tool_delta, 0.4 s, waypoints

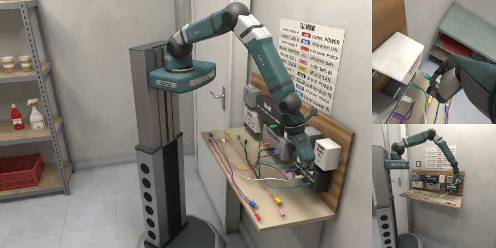R 400 596 927, 19 91 37, 12 36 -93, 0, tips 18 36 106, 19 54 108, 7 45 63. Base. Camera 1664, -1 41 91, 100 3 0

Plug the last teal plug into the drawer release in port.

R511499502495497488500t502515492i503485490m500500501 B500500500
